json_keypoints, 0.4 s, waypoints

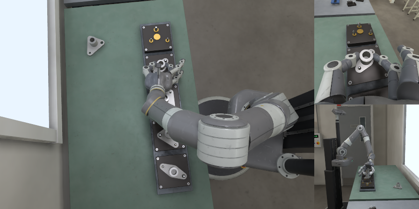R 470 -189 91, 5 -82 -58, -100 -7 1, 31, tips 0 -29 175, 30 94 176, 0 25 178, -30 96 176. Camera 424 201 1095, 3 -20 -98, -98 -17 1
{"arm": {"points": [463.3, -91.1, 160.3, 495.1, -187.3, 91.2, 444.2, -190.8, 91.4], "thumb": [0.0, -29.4, 175.2], "index": [30.3, 94.1, 175.9], "middle": [0.0, 25.0, 177.6], "ring": [-30.3, 95.7, 175.9]}}

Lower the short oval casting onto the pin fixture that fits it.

{"arm": {"points": [462.6, -91.3, 156.7, 496.1, -187.3, 87.5, 442.0, -191.1, 87.8], "thumb": [0.0, -32.2, 175.3], "middle": [0.0, 26.9, 177.7], "ring": [-30.3, 94.8, 176.0]}}
